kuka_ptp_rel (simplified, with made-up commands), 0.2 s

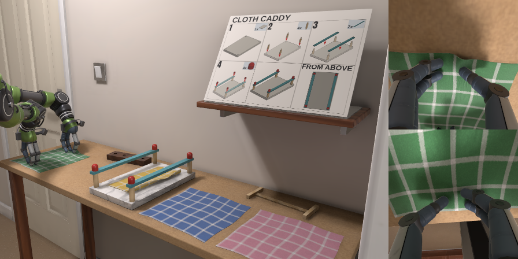R joints -43 8 75 34 -58 121, 392 135 18, 0 0 -100, -1 -100 0, 23, tips 0 -17 146, 12 20 147, -12 26 147. L joints -3 24 51 41 -77 82, 590 129 18, 0 0 -100, 0 -100 0, 26, tips 0 18 146, 12 -24 147, -12 -25 147. Torso joints 769. Base. Camera -299 -1231 501, 79 57 -24, 59 -81 1

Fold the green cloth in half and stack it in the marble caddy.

R: PTP_REL {A1 -0.01, A2 0.04, A3 -0.05, A4 -0.01, A5 0.01, A6 0.01}
R: GRIP(15.7)
R: SET_thumb({thumb_x 0.0, thumb_y 3.2, thumb_z 0.0})
R: SET_index({index_x 0.0, index_y 3.8, index_z -0.6})
L: PTP_REL {A1 0.02, A2 0.03, A3 -0.06, A4 0.01, A5 0.00, A6 -0.04}
L: GRIP(20.3)
L: SET_thumb({thumb_x 0.0, thumb_y -2.7, thumb_z 0.1})
L: SET_index({index_x 0.0, index_y -4.9, index_z -0.8})
